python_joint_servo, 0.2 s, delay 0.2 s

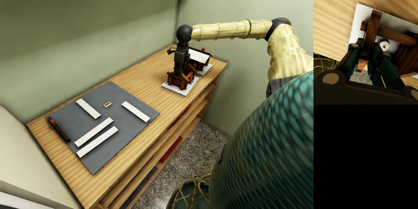R joints 142 86 37 124 -88 -88 39, 535 -481 130, 0 -1 -100, -4 -100 1, 20. Torso joints 655. Base. Camera 285 261 639, 33 -61 -73, -87 -50 3
arm.servo_j([2.486, 1.494, 0.641, 2.172, -1.534, -1.532, 0.687])
arm.gripper.move(0.020)
torso.move(0.655)
base.move(0.000, 0.000, 0.000)

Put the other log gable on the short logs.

arm.servo_j([2.481, 1.495, 0.638, 2.171, -1.537, -1.524, 0.696])
arm.gripper.move(0.011)
